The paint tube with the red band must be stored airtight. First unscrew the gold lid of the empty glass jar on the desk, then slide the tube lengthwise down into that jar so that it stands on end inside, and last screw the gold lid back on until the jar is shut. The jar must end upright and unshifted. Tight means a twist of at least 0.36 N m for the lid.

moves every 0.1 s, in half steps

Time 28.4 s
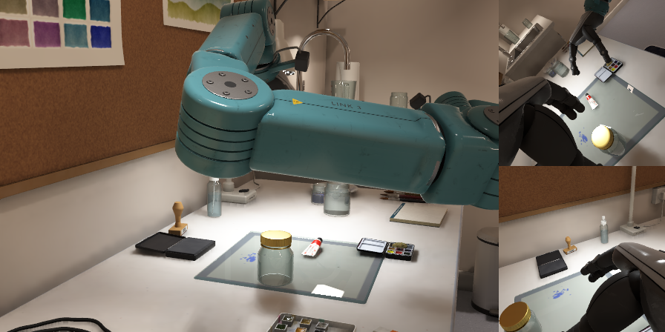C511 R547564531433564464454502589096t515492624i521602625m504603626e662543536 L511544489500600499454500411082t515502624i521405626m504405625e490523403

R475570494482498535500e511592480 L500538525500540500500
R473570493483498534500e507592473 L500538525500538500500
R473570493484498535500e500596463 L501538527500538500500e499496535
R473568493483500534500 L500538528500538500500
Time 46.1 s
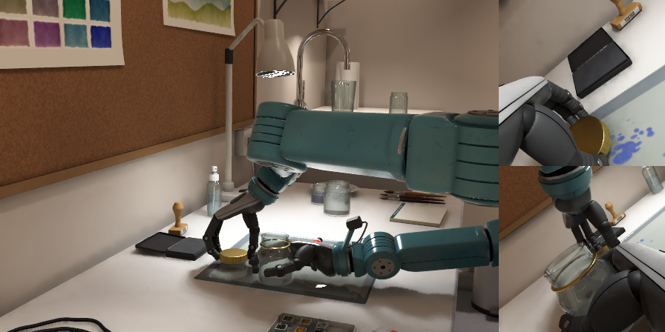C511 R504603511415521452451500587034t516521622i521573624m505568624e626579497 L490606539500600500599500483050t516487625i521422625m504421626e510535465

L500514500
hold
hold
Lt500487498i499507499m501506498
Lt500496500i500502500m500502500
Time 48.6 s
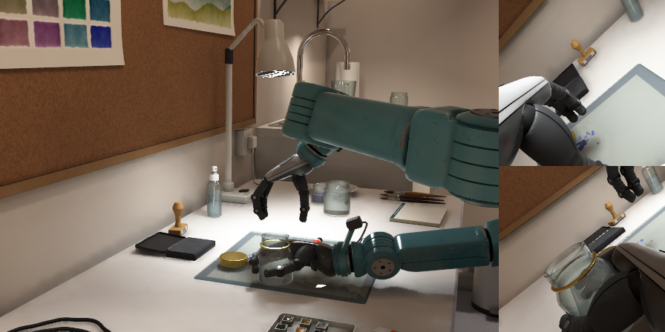C511 R504603511415521452451500587034t516521622i521573624m505568624e626579497 L516589554500600499595500469070t515496625i522411625m504410625e523528476

L588500551501514501500
L582500548500514500500
L573502543501512499500
L554510531501510499500
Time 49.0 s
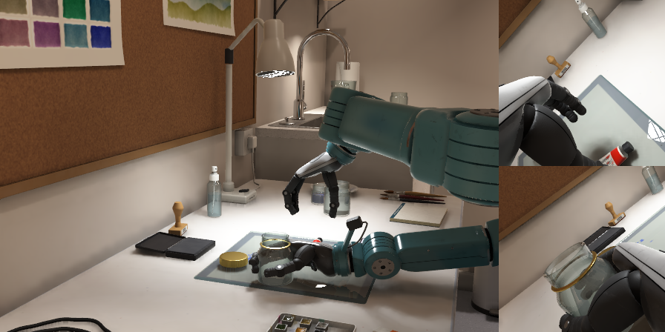C511 R504602511415521452451500587034t516521622i521573624m505568624e626579497 L535589565501600500591499459070t515496625i522411625m504410625e538530484

L532516518501508501500
L514514509
hold
hold
hold
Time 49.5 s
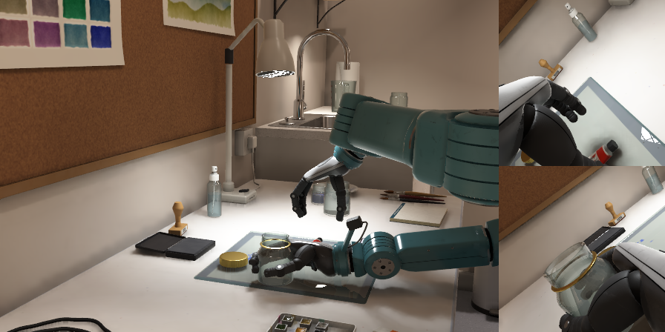C511 R504603511415521452451500587034t516521622i521573624m505568624e626579497 L538591567500600500590500457070t515496625i522411625m504410625e543532485

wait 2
Lt500501500i499497500m500506499
Lt500506500i497492500m500522491
Lt500512499i495487499m501541469
Lt500514499i495488499m502538455
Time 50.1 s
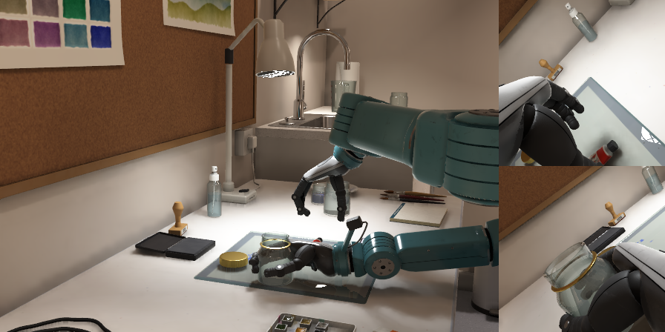C511 R504603511415521452451500587034t516521622i521573624m505568624e626579497 L538591567500600500590500457068t515502625i519403625m504435614e543532485

Li496492498m502521461
Lt500505499m501506479
Lm501501492
Li500499500
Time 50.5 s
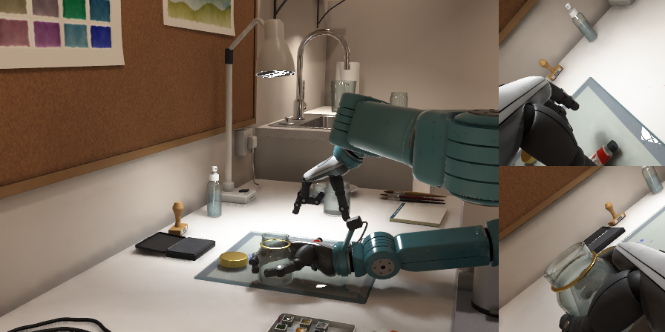C511 R504603511415521452451500587034t516521622i521573624m505568624e626579497 L538591567500600500590500457071t515512623i515395623m506456575e543532485

Lm500500499
hold
L500508500t500495501i500512502
Rt502531492i500483497m499486493 L500520500t500489502i500517502e500522500
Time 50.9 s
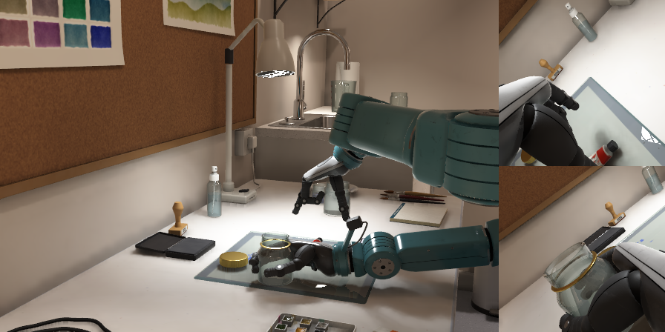C511 R504602511415521452451500587034t516521622i521573624m505568624e626579497 L538592567500600500590500457069t515511623i515397624m506456574e543533485

L499530501t500488501i500512501e503534500
L499534501t500487500i500510500e504534499
L501532501t500490500i500511500e506530497
L500530500t500489500i500511500
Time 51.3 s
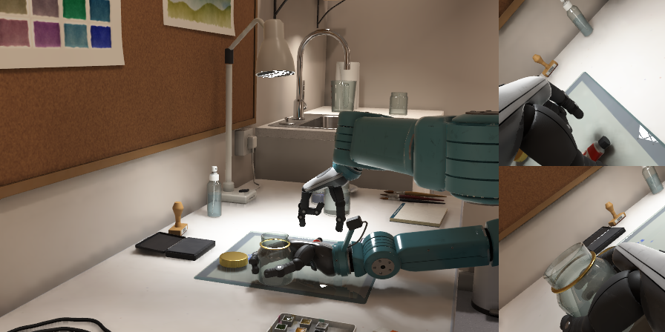C511 R504602511415521452451500587034t514521623i521573624m503568624e626579497 L538598567500600500590500457045t515496624i515415626m506456574e544539485

L500528500t500488500i500511500
L500526500t500490500i500512500
L500524500t500490500i500506500
L500524500t500491500i500506500
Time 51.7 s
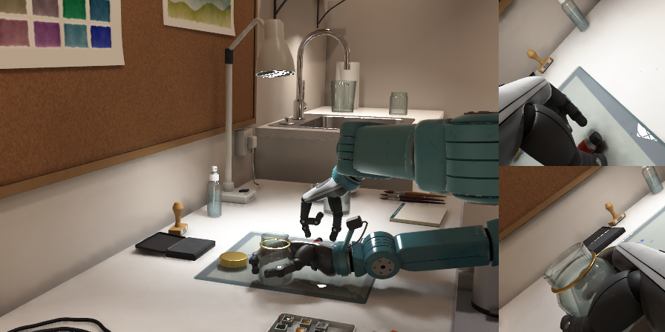C511 R504602511415521452451500587034t514521623i521573624m503568624e626579497 L537604567500600500590500457026t515483625i515428626m506456574e545543485

L501518501t500500499i500504499
Lt501496499i501510498m500500498
Lt500497500i500501500m500500501
Lt500496500i500502500m500500501
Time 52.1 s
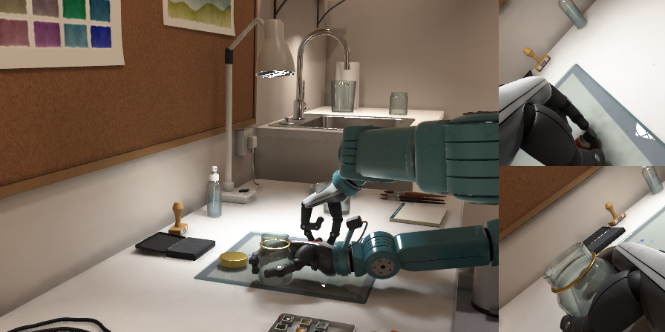C511 R504602511415521452451500587034t514521623i521573624m503568624e626579497 L537606567500600500590500457017t515478624i516435625m506456573e546544485

Lt501491499i501506499m500500498
Lt500497500i500504500m500499500
Lt500497501m500500501
Lt499498501i499501501m500500502
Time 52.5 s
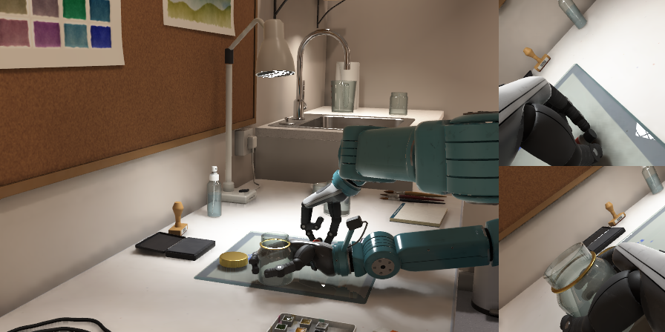C511 R504602511415521452451500587034t514521623i521573624m503568624e626579497 L537606567500600500590500457011t516473624i516437625m506456574e546544485

Rt505531492 Lt500496500i500503500
Lt500494500i500504500
Lt500494500i501504500
Li500504500
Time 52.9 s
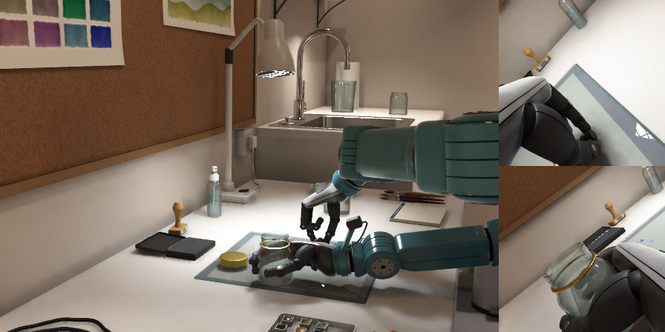C511 R504602511415521452451500587034t515521623i521573624m503568624e626579497 L537606567500600500590500457004t516468625i516440625m506456574e546544485

Lt500499500i500501500
Lt500499499m500500499
L500502500
Lm500500498
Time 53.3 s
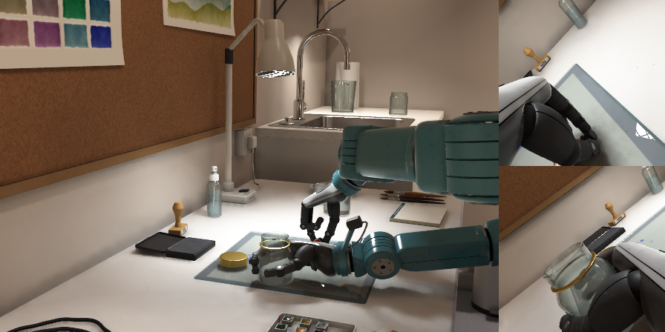C511 R504602511415521452451500587034t515521623i521573624m503568624e626579497 L537606567500600500590500457004t515467624i516440626m506456574e546544485

hold
hold
L499486496
L496468493
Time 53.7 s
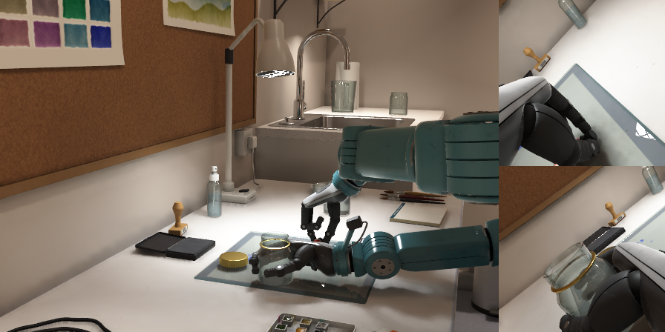C511 R504602511415521452451500587034t515521623i521573624m503568624e626579497 L538605567500600500590500457004t515467624i516440626m506456573e545544485

L493454490
L493450484
L489450477
L484448470
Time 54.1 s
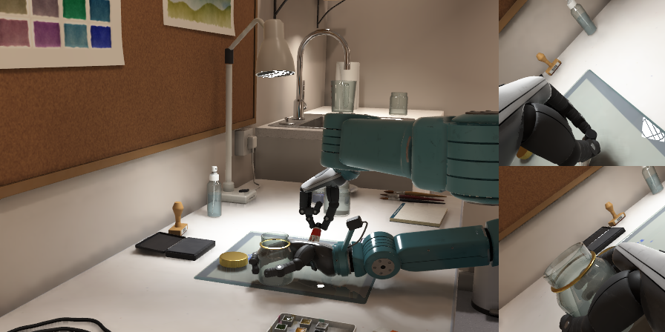C511 R504602511415521452451500587034t515521623i521573624m503568624e626579497 L536595564500600500590500457004t515467624i516440626m506456573e537538483

L483448466
L483448463
L482444462
L480438463
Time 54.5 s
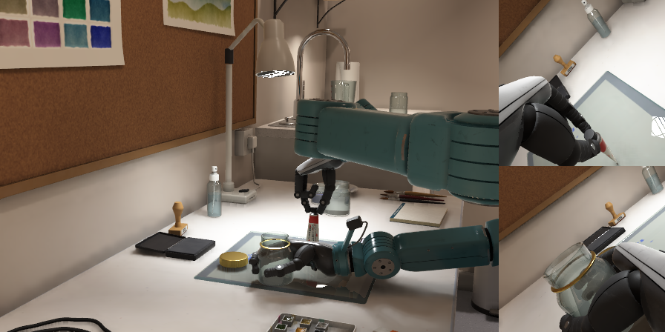C511 R504602511415521452451500587034t515521623i521573624m503568624e626579497 L532584556500600501590501457004t515467624i516440626m506456573e525532477

L480430463
L480426463
L476432456
L472442449
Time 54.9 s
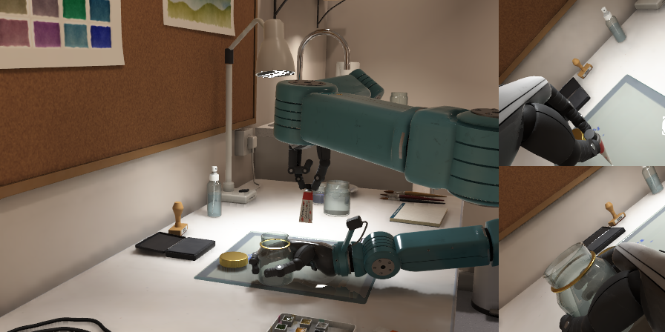C511 R504602511415521452451500587034t515521623i521573624m503568624e626579497 L528569548500600501590500457004t515467624i516440626m506456573e517525471

L466460438
L462480428
L459494422499500499500e444494435
L461502424
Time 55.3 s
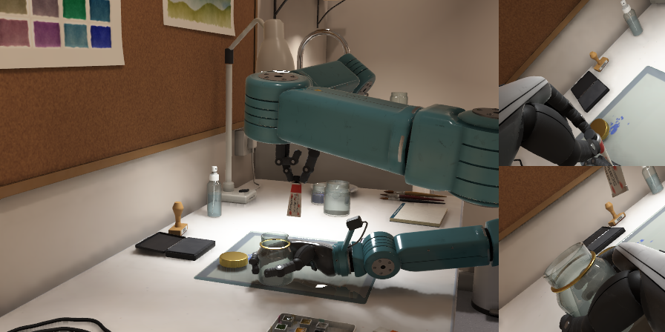C511 R504602511415521452451500587034t515521623i521573624m503568624e626579497 L520563533500600501590500457004t515467624i516440626m506456573e506523459

L462504428
L463504432
L470502448
L479502462
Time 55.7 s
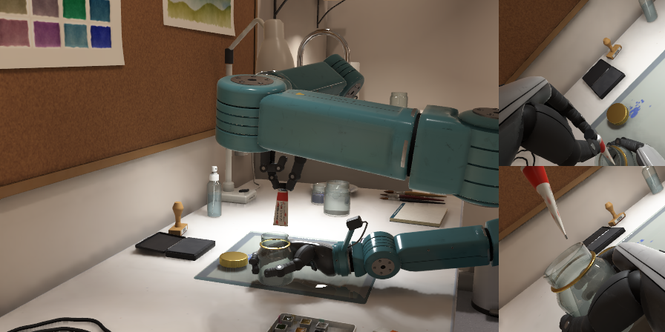C511 R504602511415521452451500587034t515521623i521573624m503568624e626579497 L513564519500600501590500457004t515467624i516440626m506456573e497524446

L489502480
hold
hold
hold
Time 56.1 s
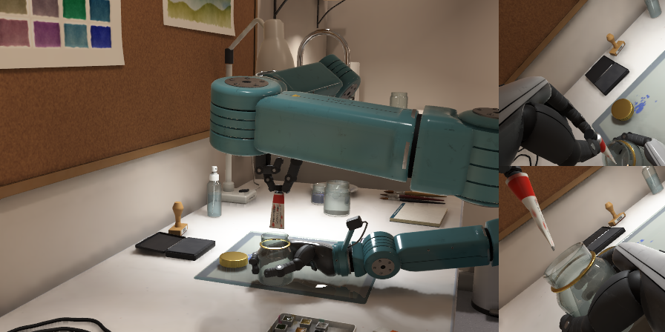C511 R504602511415521452451500587034t515521623i521573624m503568624e626579497 L511564516500600500590500457004t515467624i516440626m506456573e496525443

hold
hold
hold
hold
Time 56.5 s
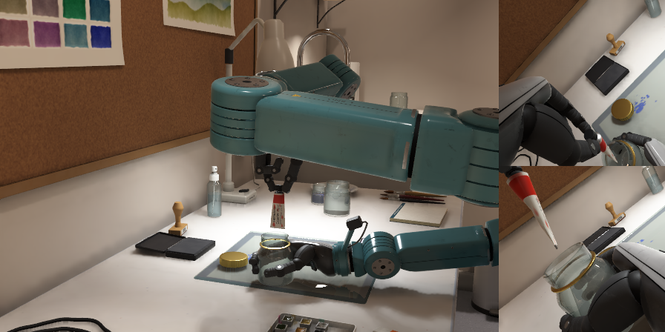C511 R504602511415521452451500587034t515521623i521573624m503568624e626579497 L511564516500600500590500457004t515467624i516440626m506456573e496525443

hold
hold
hold
hold
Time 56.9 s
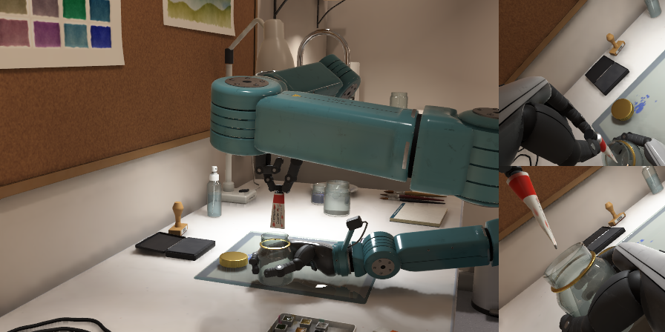C511 R504602511415521452451500587034t515521623i521573624m503568624e626579497 L511564516500600500590500457004t515467624i516440626m506456573e496525443

hold
L499502496504500499500
Rt503531492i499483497m501485493 L494504492510500496500t500497500i500503499m500500499
L490506487516500493500m500500498
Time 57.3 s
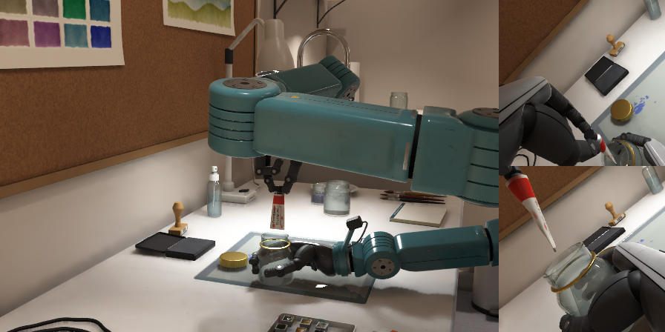C511 R504602511415521452451500587034t515521623i521573624m503568624e626579497 L511565516502600503590500457004t515467624i516441626m506456572e495525441

L489508486518500490500i500504499
L489516486518500490500t500496499m500500498
L492522489516500493500
L497532494
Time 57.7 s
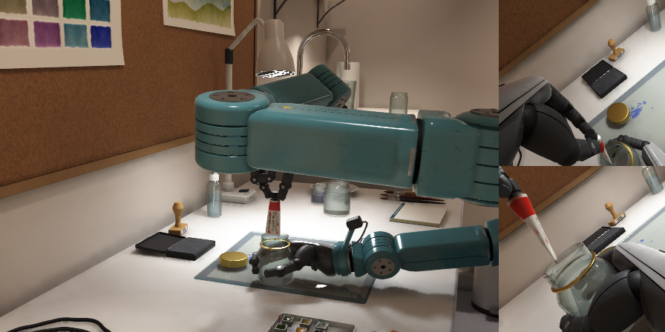C511 R504602511415521452451500587034t515521623i521573624m504568624e626579497 L509568514508598516590500457003t515467625i516441625m506456570e492529432

L501540499503500497500
L503546500e499512496
L503544500
L503540500
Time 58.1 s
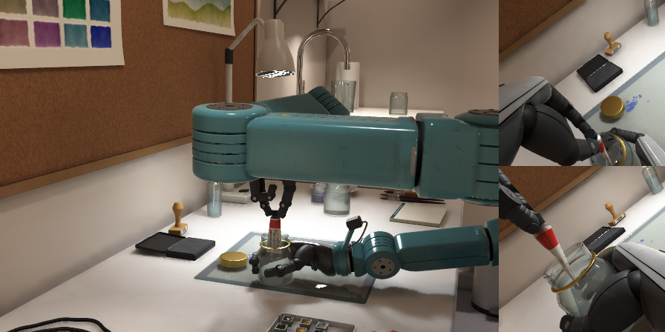C511 R504602511415521452451500587034t515521623i521573624m504568624e626579497 L509577513509598517590500457003t515467625i516441626m506456570e491532431

L503536503
L503532503
L501530504
L500526503
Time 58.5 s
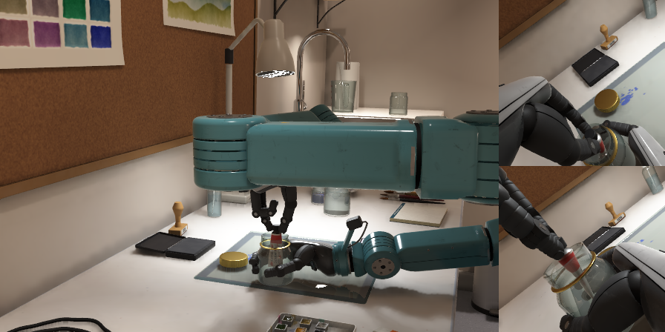C511 R504602511415521452451500587034t515521623i521573624m504568624e626579497 L510584514509598517590499457003t515467625i516441626m506456570e491535432

L500522503
L501514501
L500506500
hold
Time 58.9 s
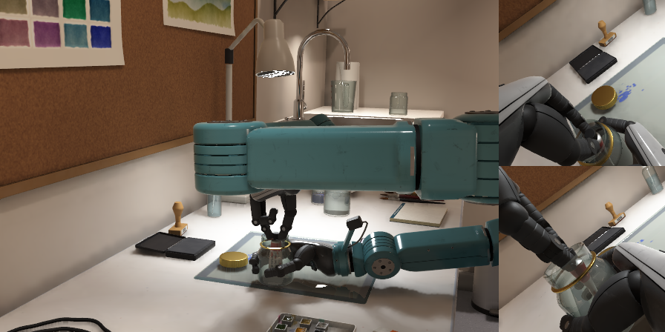C511 R504602511415521452451500587034t515521623i521572624m504568624e626579497 L510587514509598517590500457003t515466624i516441626m506456570e492537432

hold
Lt500498500i500502500
Lt501500500i500501500
Lt500501500i500499500
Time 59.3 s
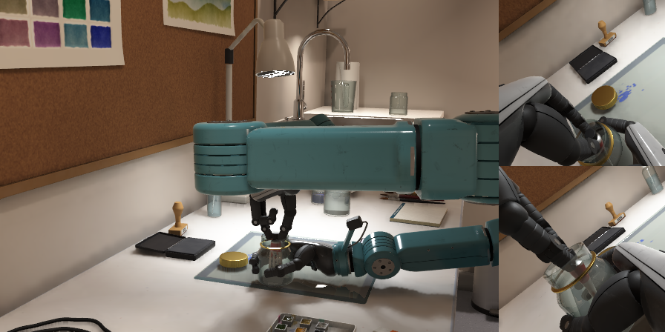C511 R504602511415521452451500587034t515521623i521572624m504568624e626579497 L510587514509598517590500457003t515466625i516441626m506456570e492537432

Lt500502500i500498500
Lt500503500i500497500
Lt500504500
Lt500505500i499496500
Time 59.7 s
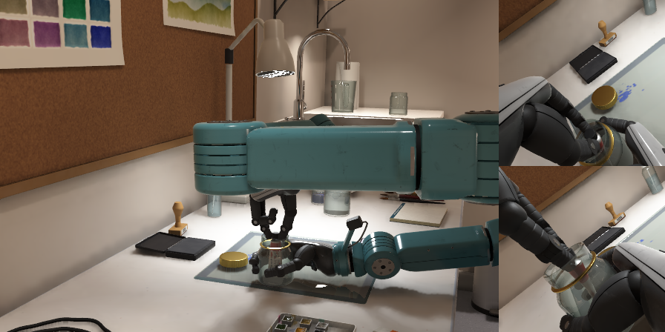C511 R504602511415521452451500587034t515521623i521572624m504568624e626579497 L510587514509598517590500457003t515467624i516440625m506456570e492537432

Li499495500
Lt500506501
Lt500507501i499494500
L501490501i499494501
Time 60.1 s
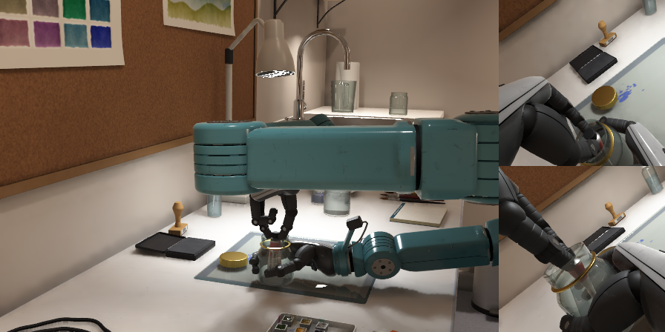C511 R504602511415521452451500587034t515521623i521572624m504568624e626579497 L510587514509598517590500457004t515467623i516440624m507456570e492537432

L500474503t500508501i499493501
L491458511499498501500t500505501i499494501m500500504
L477450525494494503500t500496500i500502500m500500503e507472527
L462456549492488503500i501504499m500500501e514472545
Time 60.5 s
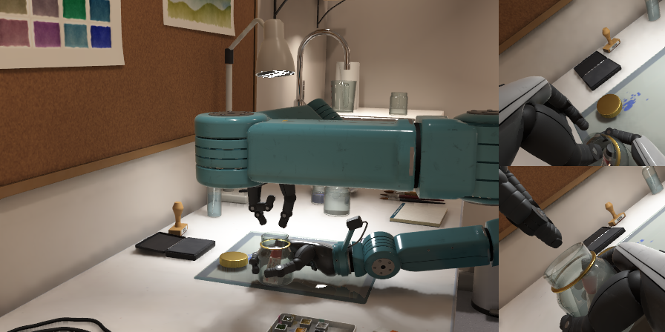C511 R504602511415521452451500587034t515521623i521572624m504568624e626579497 L508579517508598516591500459012t515472624i515434625m507456573e492533434

L443476571489484503500t500498500i500502500m500500502e524482567
L433500580487480504500t500498500i500502500m500500501e534494579
L432520582486478506500t500501500i500500501m500500502e545502588
L446540568487480507500e547512581
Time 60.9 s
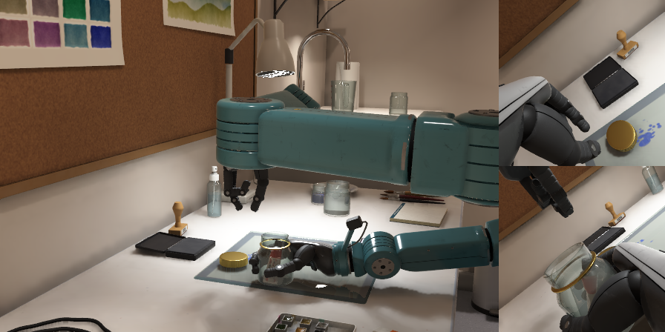C511 R504602511415521452451500587034t515521623i521572624m504568624e626579497 L495578532504600507596498472006t515468624i515437625m507456574e499531450

L467568541490482507500e539526559
L486580517492486506500
L497568506496490504500
L499546501497494503500
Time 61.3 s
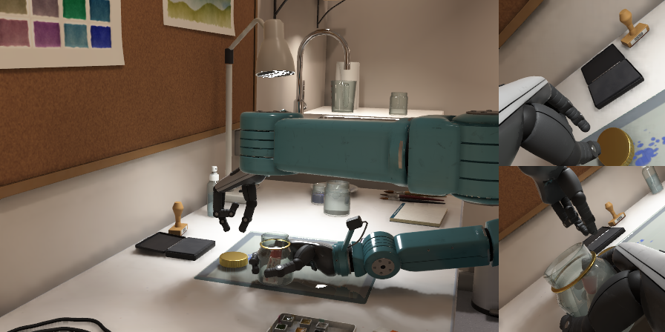C511 R504602511415521452451500587034t515521623i521572624m504568624e626579497 L490592538501600500598499482008t515469624i516437626m507456574e506537460

L500522500
hold
hold
hold
Lt500502500i500497500
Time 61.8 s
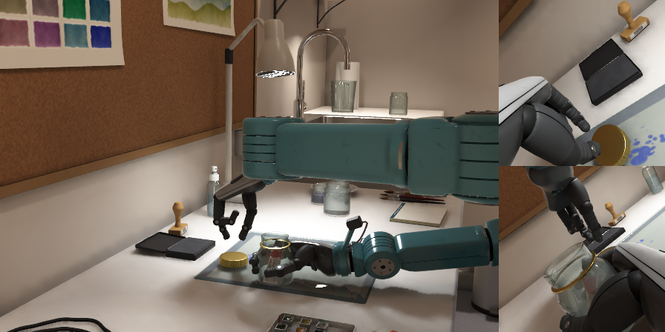C511 R504602511415521452451500587034t515521623i521572624m504568624e626579497 L490594538500600500599500483008t515469624i516437626m507456574e506538461

Lt500510502i500493501m499500508
Lt500521503i499474502m498489533
Lt500533500i502470501m496459547
Lt500533497i504475499m498445540
